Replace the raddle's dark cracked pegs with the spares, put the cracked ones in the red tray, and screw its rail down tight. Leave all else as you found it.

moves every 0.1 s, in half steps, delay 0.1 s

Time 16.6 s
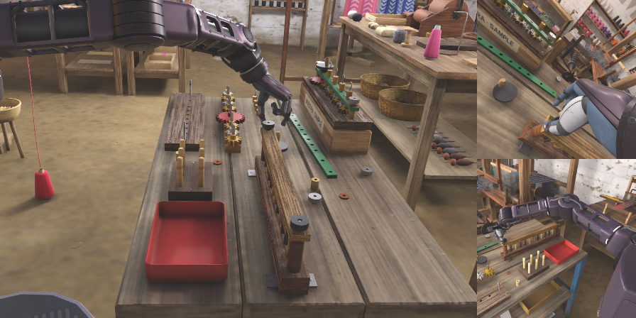C525 R526589487500600500600500501020t514516605i513561605m505537563r492534556l482533550e461528435

R494498444t494502500
R453500466t493507499
R436500502
R463496534t500501500
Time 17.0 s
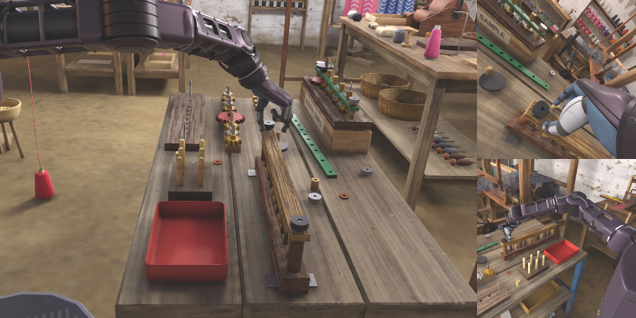C525 R524589477500600500600500501021t513515605i513562605m505537563r492534556l482533550e461526424

R492496556
R492500563
R503500558
R542500537i502492500
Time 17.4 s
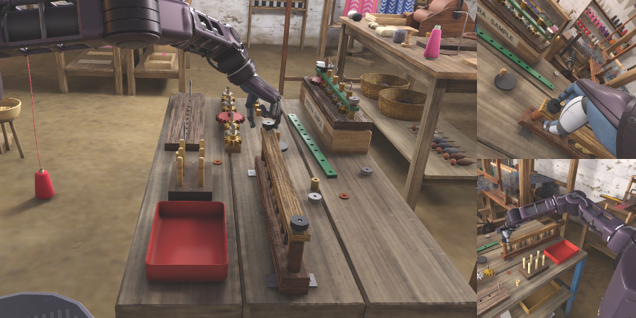C525 R520588484500600499600500500024t512516605i511569606m505537563r492534556l482533550e461525429

R558498500i501494500
R528500467i500498500
R502500446i500500499e499486455
R504496437i500501500e498488451
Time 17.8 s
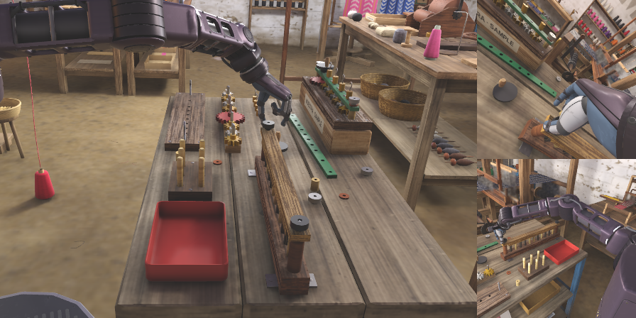C525 R526589487500600500600500501020t514516605i513561606m505537563r492534556l482533550e461528434

R494498444t494502499
R453500466t493507499
R436500502
R465496533t500501500
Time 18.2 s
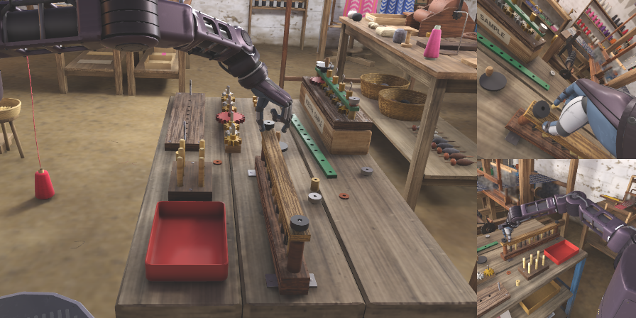C525 R524589477500600500600500501022t513516604i513562606m505537563r492534556l482533550e461525425

R493498555
R492500563
R501500559
R542498534i502492499
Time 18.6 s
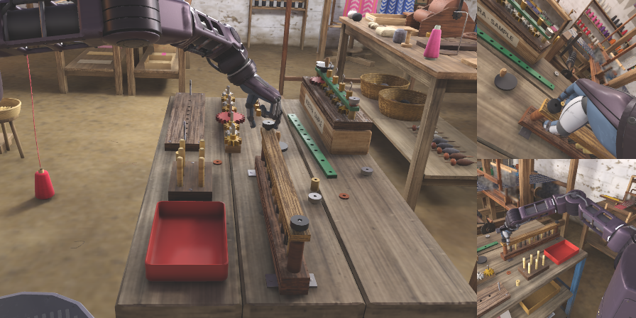C525 R520588484500600500600500500024t512517604i511569606m505537563r492534556l482533550e461525429

R558496500
R530500466i500499500
R503500447
R505498436
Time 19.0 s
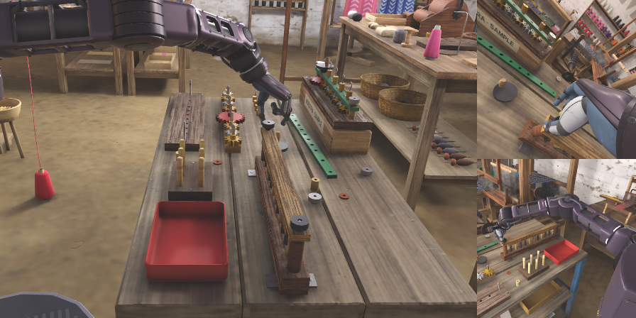C525 R526588487500600500600500501020t514516604i513561605m505537563r492534556l482533550e461528435

R494498444t494502500
R453500466t494507499
R436500505
R463496534t500501500
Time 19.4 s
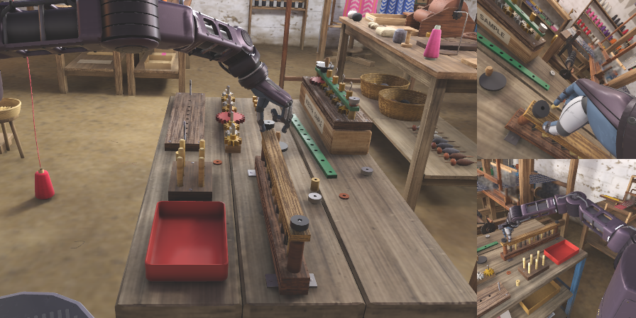C525 R524589477500600500600500501021t512516605i513562605m505537563r492534556l482533550e461526424

R493496555
R492500563
R502500557
R542500530i501492499
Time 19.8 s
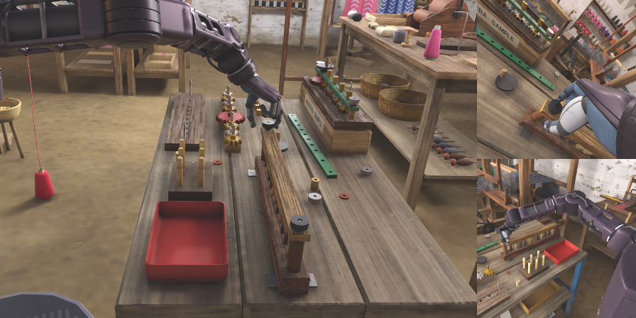C525 R520588485500600500600500501023t512517605i512568606m505537563r492534556l482533550e461525429

R560498496
R531500467i500499500
R502498448i500501500e499488455
R504496437e498488451
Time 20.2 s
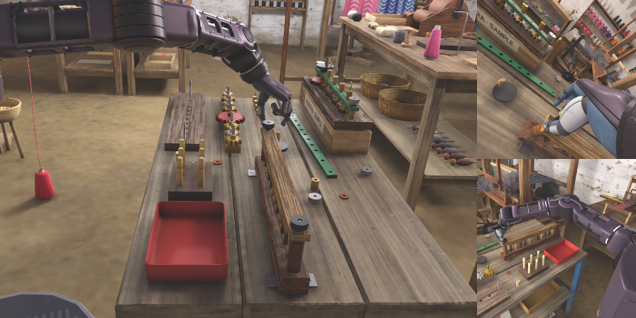C525 R526589487500600500600500501020t514516605i513561605m505537563r492534556l482533550e461528434

R505498458
R484500506t499507499
R465500533t500503499
R470496530t501500500
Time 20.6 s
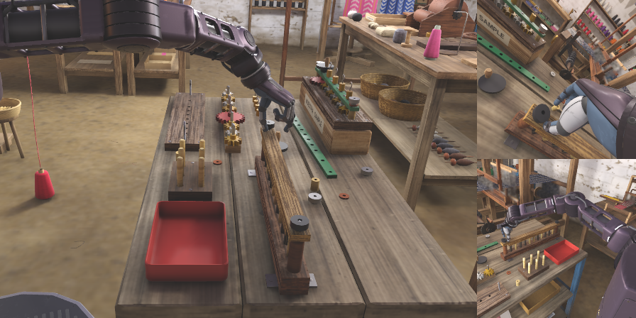C525 R526589479500600500600500501021t512516605i513562605m505537563r492534556l482533550e461526428

Rt501500500
hold
hold
hold
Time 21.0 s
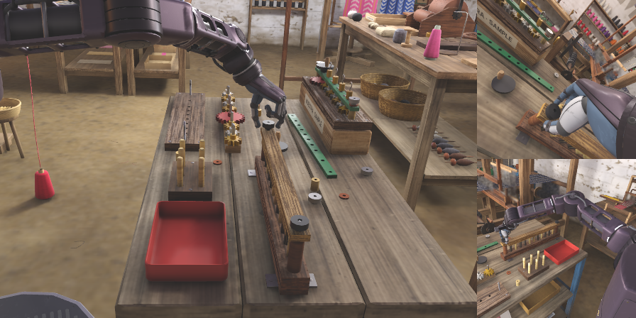C525 R523588483500600500600500501020t513517604i513562605m505537563r492534556l482533550e461526429

hold
R497494502500494500500t500505500i500496500
R498492504500490500500
hold
R498496501500496500500t500504500i500496500
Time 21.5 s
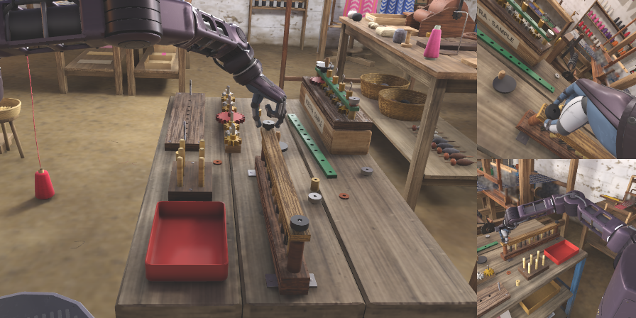C525 R523588483500600500600500504016t513520604i513559605m505537563r492534556l482533550e461525428

Rt500499500
Rt500501500i500499500
Rt500506499i500495499m500500499r500500499l500500499
Rt501512497i501491497m500500497r500500497l500500498
R497494502t501514496i502488497l501500498
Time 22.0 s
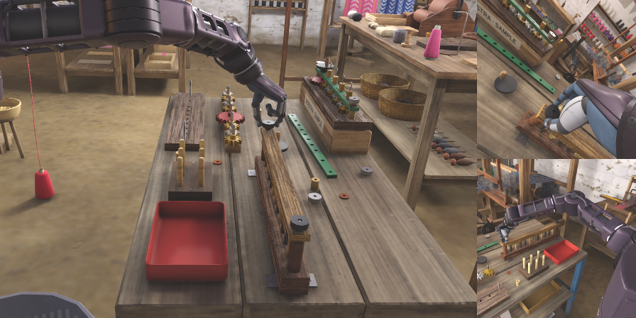C525 R523588483500600500600500506014t513521605i513558605m505537562r492534556l482533550e461525428

R498492501500498500500m500500497l501500498
R498492501500486500500t500513497i501488497m500500497r500500498l501500498
R498492501502472499500i501487497r500500498
R497492502502462499500m500500497r500500498l500500498
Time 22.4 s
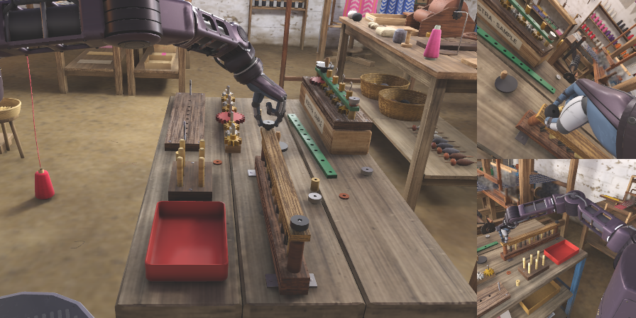C525 R523587483500600500600500508012t513522604i513557605m505537559r492534553l483533548e461525428

R496494501500460500500
R497498499500460500500m500500497r500500498l500500498
R498498501500462500500
R498496501500474500500
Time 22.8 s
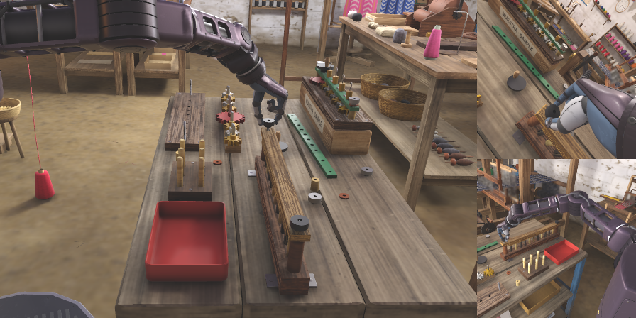C525 R523586483500600500594500533012t512522604i512557605m506537556r492533551l482533546e461526423

R497492502t502513496m500501498r500501498l500501498
R496486501
R496482501
R489476502500502500500
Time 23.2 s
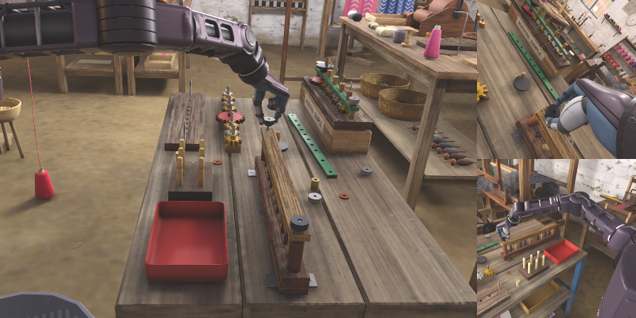C525 R523585483500600500590500544012t512523604i512557605m506538553r492534548l482534544e461527421

R477476506500506500500r499501499l500501499
R451484513500512500500
R430498525500520500500
R426522544500526500500
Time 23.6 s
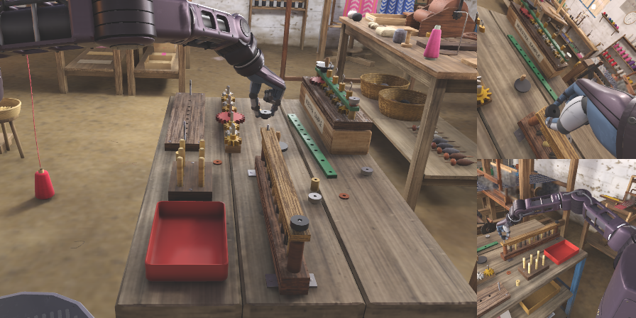C525 R519581484500600500592500540012t512523604i512557605m506538553r491535547l482535543e460524420

R437546561500530500500e507502558
R458576564498532501500
R478596553498534501500
R492606532500530500500
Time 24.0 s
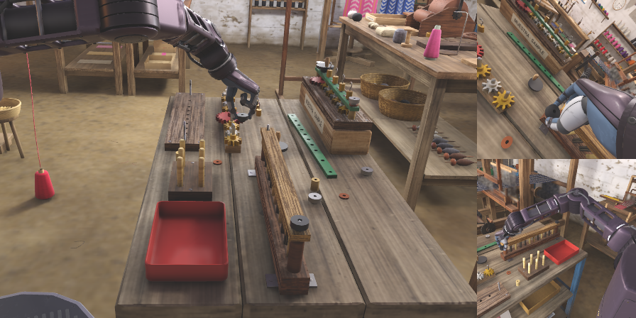C525 R507589494500600500597500523012t512523604i512557605m506538553r491535547l482535543e461524428

R498604511502524499500
R498590501501514497500
R497572499
R497548502500502500500
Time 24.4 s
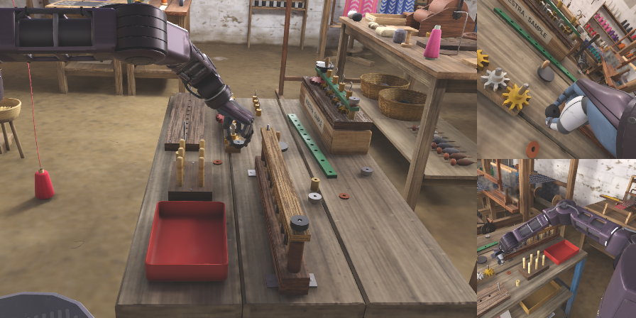C525 R507609497500600500600500507012t512523604i512557605m506538553r491535547l482535543e462535438

R498528501
R498512501
hold
hold
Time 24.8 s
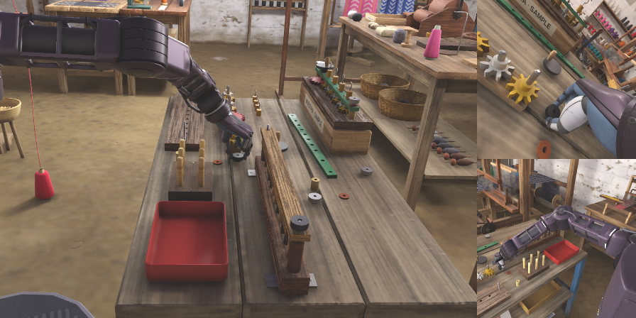C525 R507616498500600500600500506012t512523604i512557605m506538553r491535547l482535543e462540440

Rt501509498i502490497r500501500
Rt500503499i500497499
Rt500499500i500501500r500499500
Rt500497500i500503500r500499500
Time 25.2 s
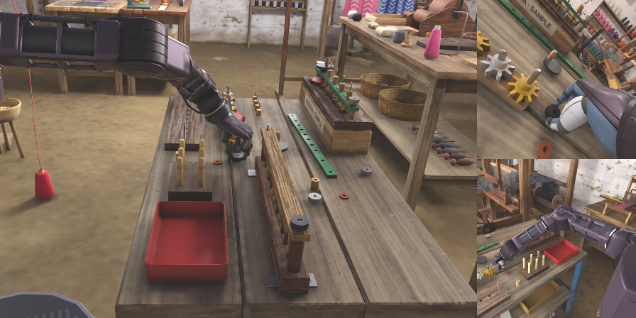C525 R507616498500600500600500506013t512522604i513557605m506538553r491536547l482535543e462540440

Rt500495500i500505500
Rt500492500i500508500m500499504r500500503l501498502
Ri500506500m500498506r500499503l500498505
Rt500496500i500503500m500499507r500499506l500499504
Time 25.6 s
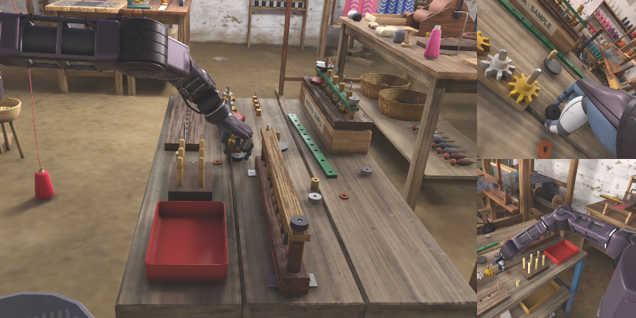C525 R507616498500600500600500506020t512517604i512562605m506538553r491535548l482534543e462540440

Rm500500505l500500502
Rt501500500m500500504l500500503
R498496501r500500502l500500502
R498486501r500500502l500500502
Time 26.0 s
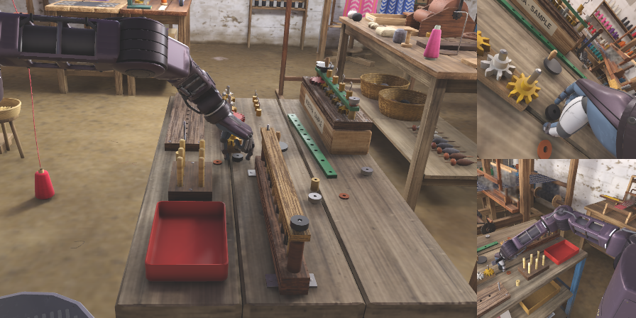C525 R507616498500600500600500506025t512513604i512566605m506536561r492534553l482533547e462540440

R498470501l501500501
R497450499
R498430497l501500501
R498414479499506498500l500500501
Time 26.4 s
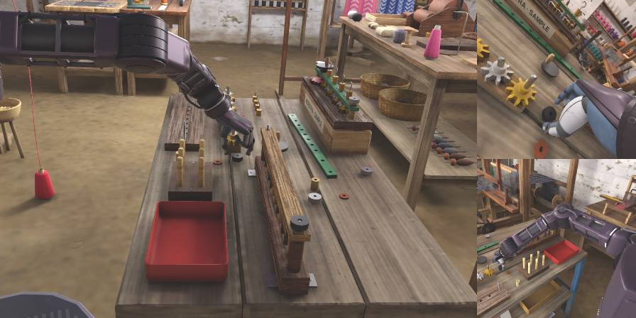C525 R507611498500600500600500506025t513513604i512566605m506536562r492534555l482533549e462537439

R500408457500514500500
R503426426500520500500e494446437
R505450400500522500500
R504472384498524501500
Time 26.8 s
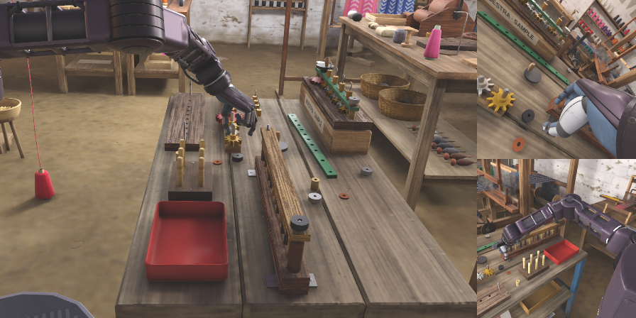C525 R507596491500600500600500499025t513513604i512566605m506536562r492534555l482533550e461527431

R505478381498524501500
R504480384498524501500
R505480381500524500500
R505480381500524500500
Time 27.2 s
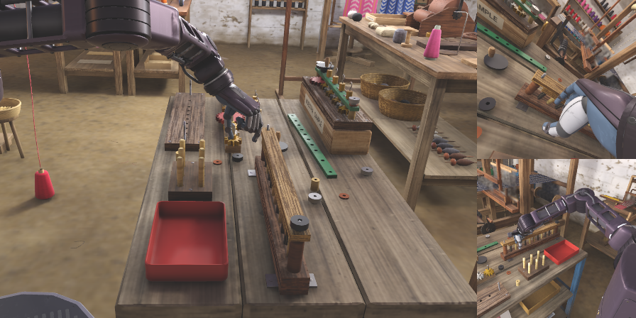C525 R508591469500600500599500483025t513513604i512566605m506536562r492534555l482533550e459523414

R505480381500524500500
R506480383498524501500e464496425
R504480384498524501500e462498429
R505478381497524499500e459500431
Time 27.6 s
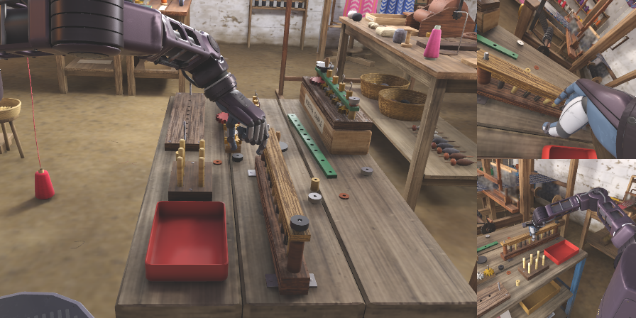C525 R510588446500600501595500468025t513513604i512566605m506536562r492534555l482533550e453523398

R505480381499524498500
R505480381499524498500
R506480383500526500500
R509480384498524501500
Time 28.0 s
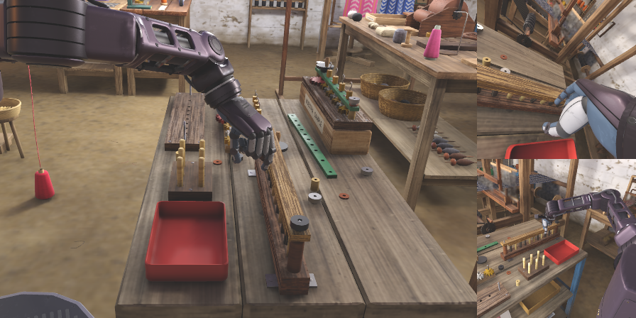C525 R511584423500600500589500454025t513513604i512566605m506536562r492534555l482533550e445524385

R514482387498524501500
R531490392500522500500
R549496400499520498500
R562502420
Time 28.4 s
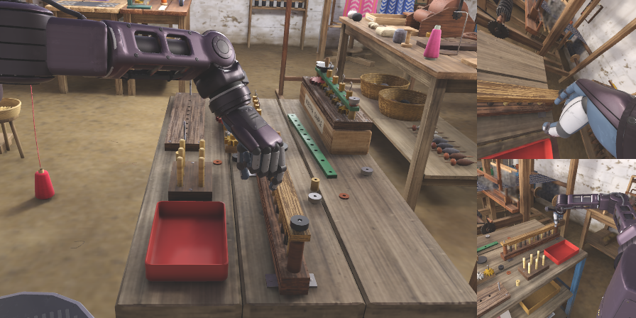C525 R514581401499600501580501440025t513513604i512566605m506536562r492534555l482533550e439527378

R560506443
R549506462
R535504477
R519502489
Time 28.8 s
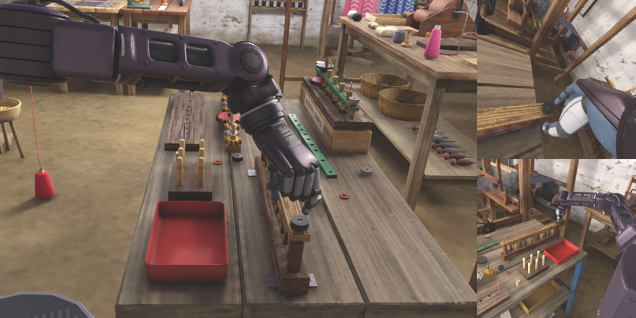C525 R525582388500600500577500436025t513514604i512566605m506536562r492534555l482533550e443528382

R508500497
hold
hold
R497512499i500499500
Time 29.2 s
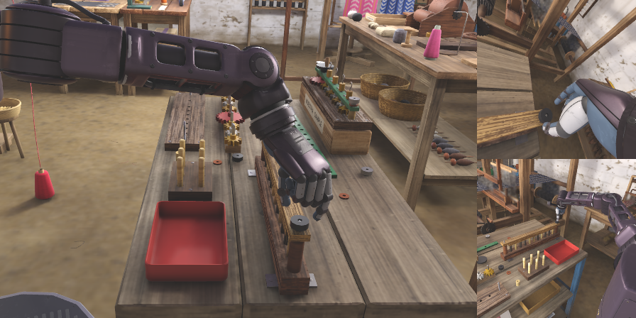C525 R528583386500600500577500437025t513513604i512566605m506536562r492534555l482533550e444528383

R496526498t500505500i501495500l500500499
R496532498t500503500i500497500l501500500
R493526500t500505500i500495500e499516496
R467514498t500499500i499500500e478518471
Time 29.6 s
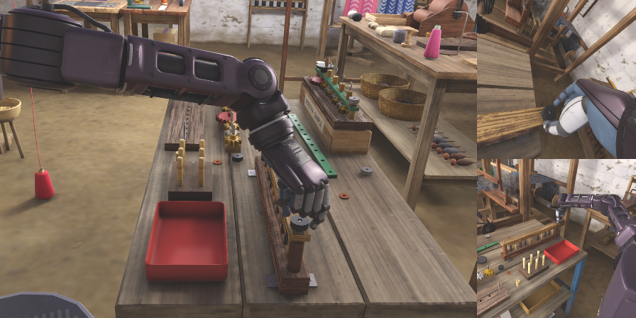C525 R528587386500600500577500436020t513516604i513562605m506536562r492534555l482533550e444529383

R447504497t500499500i500501500
R472498504t500499500i500501500
R515496519
R536498543
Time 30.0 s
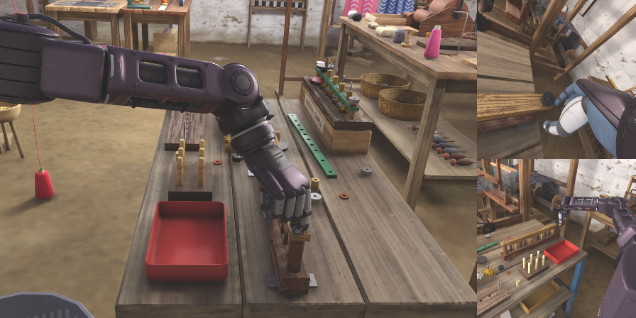C525 R522588386501600500577499436021t513516604i512562605m506536562r492534555l483533550e440532378

R534500554
R546500525
R558498478500500500500i502492500
R525498454
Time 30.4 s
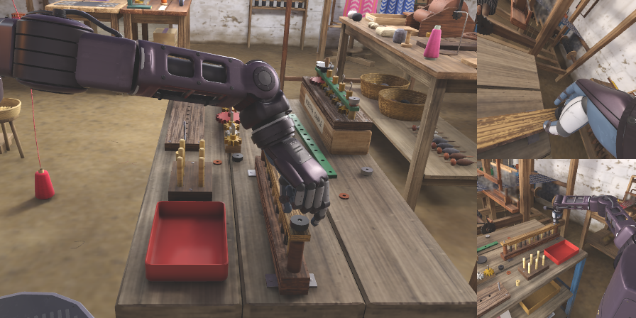C525 R531588391500600500577500436021t513516604i512563605m506536562r492534555l483533550e447531386

R481498457i500499500
R459498453
R460496447t496500500i500501500
R449498478t494504500
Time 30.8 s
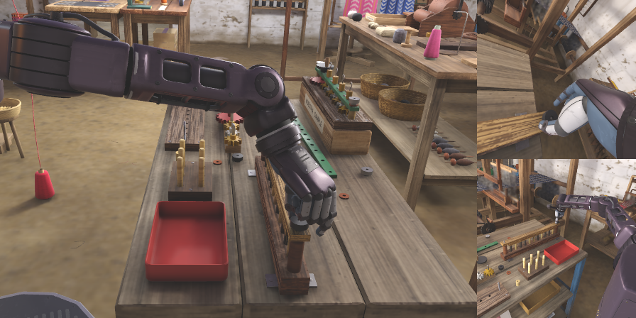C525 R530588383500600500577500436026t519510605i513561605m506536562r492534555l483533550e446532385

R440500526t494508500
R471498551t498503500
R514496546t500501500
R537498548
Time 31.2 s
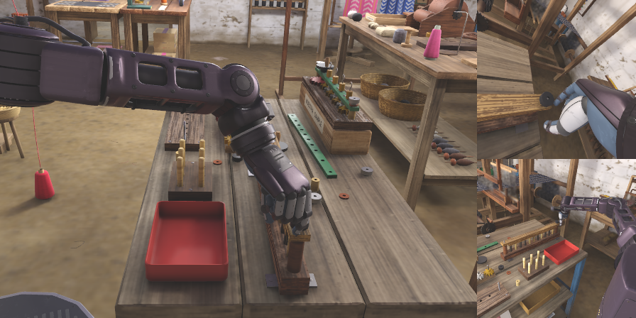C525 R522588386501600500577499436020t512517605i513562605m506536562r492534555l483533550e440532378

R534500552
R546500522i501495500
R556498479i501492500
R525498454i500497500
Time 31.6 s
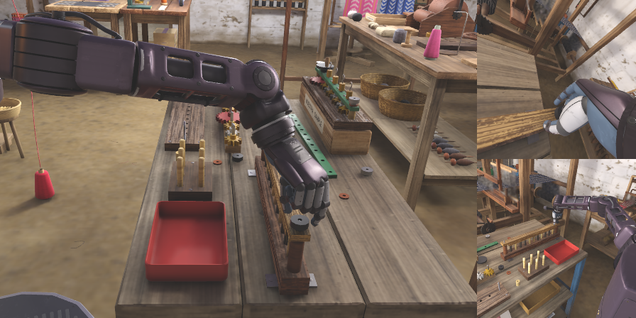C525 R531588391500600500577500436020t513517605i512563606m506536562r492534555l483533550e447532386

R481498457
R461498452i500501500
R460498447t495500500
R449500478t494504500
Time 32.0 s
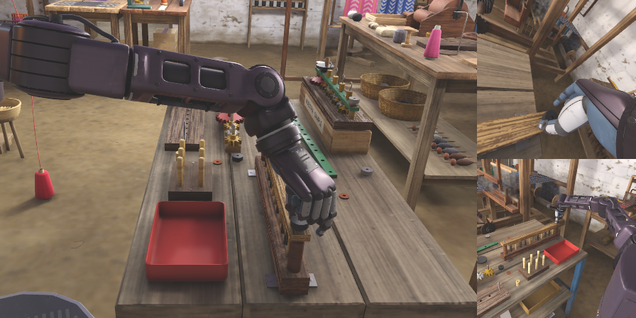C525 R530588383500600500577500436027t519510605i513562606m506536562r492534555l483533550e446533385

R440500526t494508499e463492460
R470498549t498503500
R514496546t499501500
R535498549t501500500
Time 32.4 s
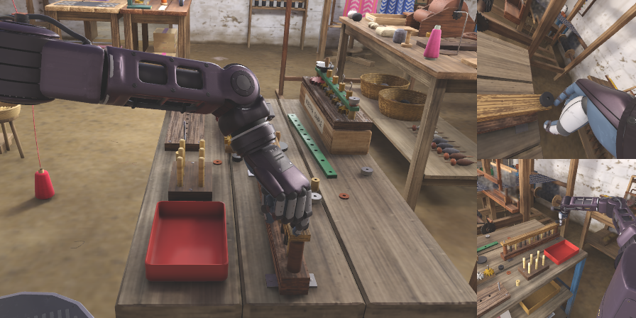C525 R522588386501600500577499436020t512517605i513562606m506536562r492534555l483533550e440532378

R534500554
R546500522i502495500
R557498477i502492499
R525496454
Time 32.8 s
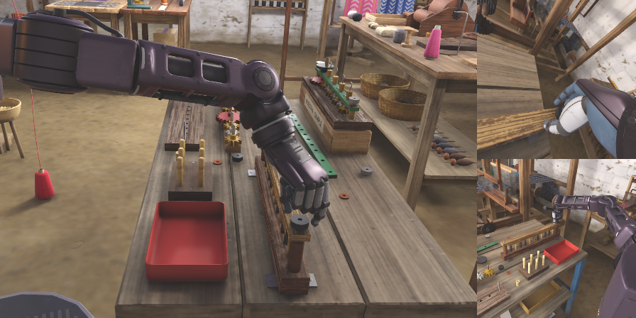C525 R531588391500600500577500436020t513517605i513563606m506536562r492534555l483533550e447531386

R479498458i500499500
R459498453i499501500
R462498446t496500500
R450500476
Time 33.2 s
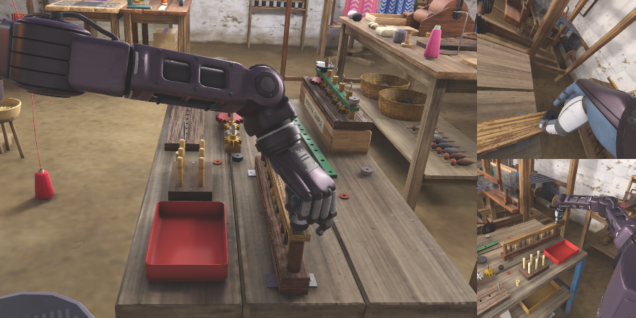C525 R530588384500600500577500436026t519510605i513562605m506536562r492534555l483533550e446532385

R439500524t494508499
R468498550t498503499
R515496548t500501500
R538498549
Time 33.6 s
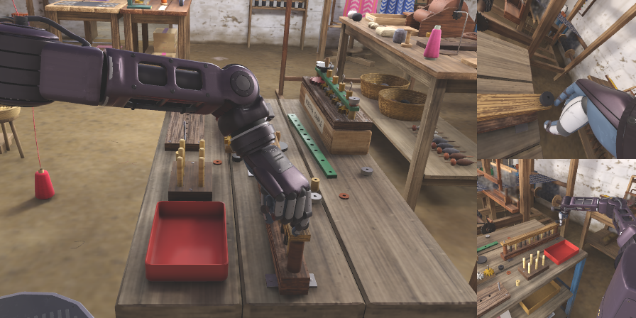C525 R522588386501600500577499436019t512517604i512562605m506536562r492534555l483533550e440532378

R534500552t501499500i501500500
R544500523i502495500
R555498478i502492500
R525498454i500497500
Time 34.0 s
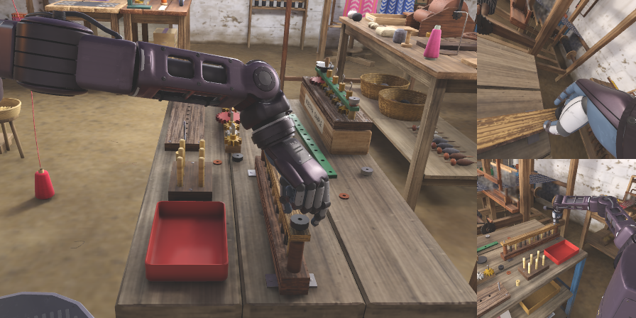C525 R531589391500600500577500436021t513516604i513563605m506536562r492534555l483533550e447532386

R481498457i499500500
R459498453i500501500
R460496447i500501500
R449498478
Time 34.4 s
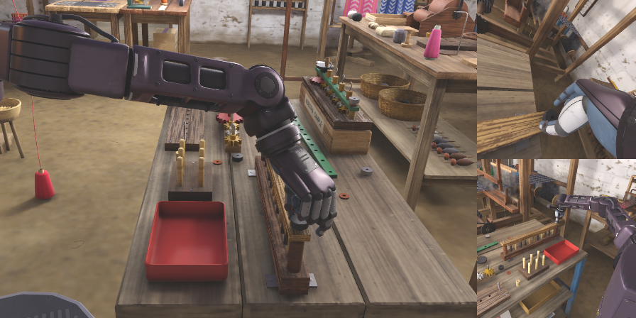C525 R529588383500600500577500436026t518510605i513562605m506536562r492534555l483533550e446533385

R440500526t494508500e463494460
R471498551t498503500
R514496546t500501500
R537498548
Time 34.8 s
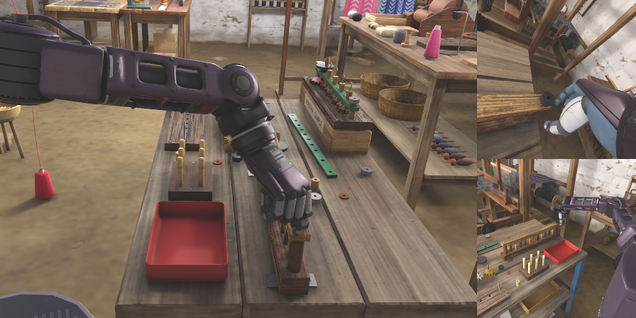C525 R522588386501600500577499436020t511517605i513562605m506536562r492534555l483533550e440532378

R533500553
R546500522i502495500
R555498478i502492500
R527498453
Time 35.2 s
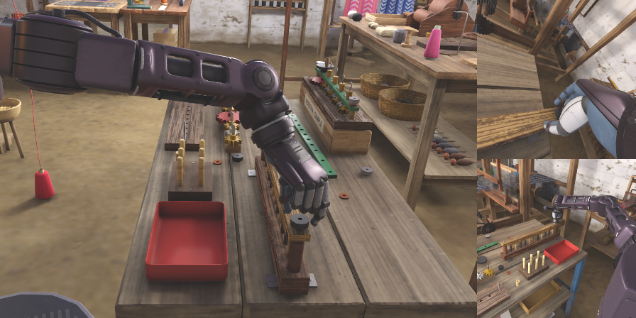C525 R531588391500600500577500436020t512517604i513563605m506536562r492534555l483533550e447531386

R481498457i500499500
R459498453i499501500
R460498447
R448500477i500501500
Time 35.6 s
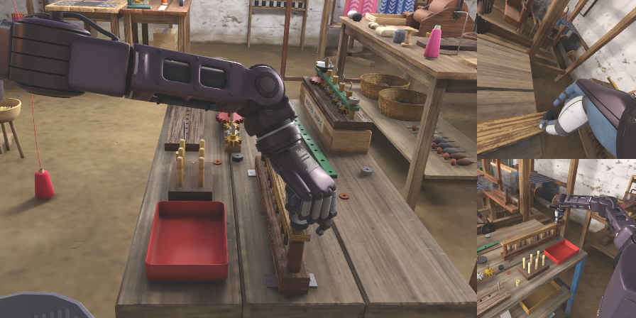C525 R530588384500600500577500436026t519510605i513561605m506536562r492534555l483533550e446532385

R441500523t494508499
R470498549t498503500
R517496547t500501500
R536498550t501499500
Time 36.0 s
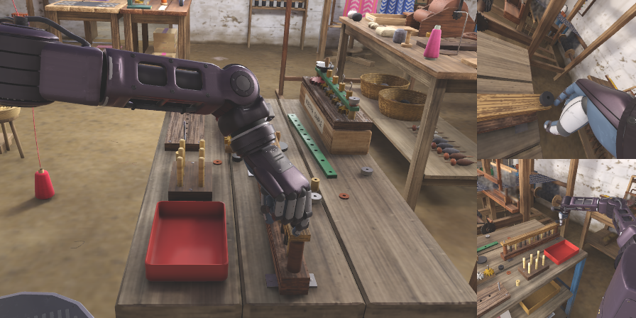C525 R522588385501600500577499436019t511517604i513562605m506536562r492534555l483533550e440533378

R528500553
R513500520
R506498472i502491499
R499496455
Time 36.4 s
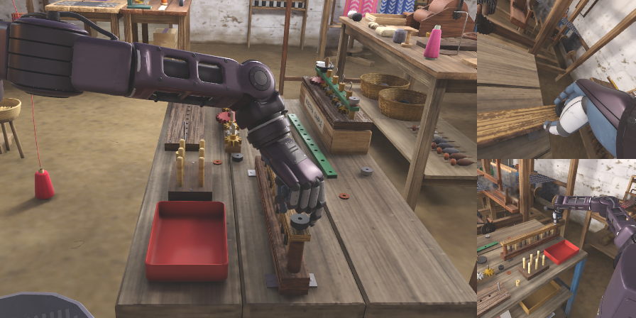C525 R528589391500600500577500436021t512516604i513564606m506536562r492534555l483533550e445532384

R497498471i500496499
Ri499500500
Ri499502500
Ri499502501
